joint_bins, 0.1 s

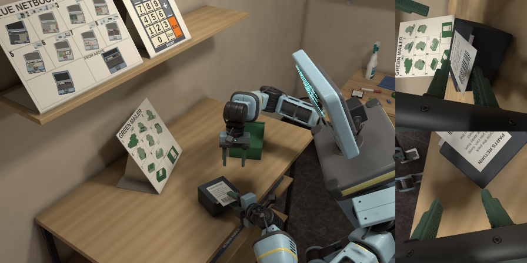R joints 127 38 -75 104 101 -96 -22, 499 -134 143, 0 18 -98, 100 1 0, 58. L joints 97 44 -79 130 17 -37 -35, 503 4 85, 59 -76 -28, -16 23 -96, 32. Torso joints 300. Base. Camera 499 1055 1075, 9 -83 -55, -99 -10 -2

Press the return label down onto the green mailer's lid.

128 128 128 128 128 128 128 135 128 128 128 128 128 128 128 74 128 128 128 128
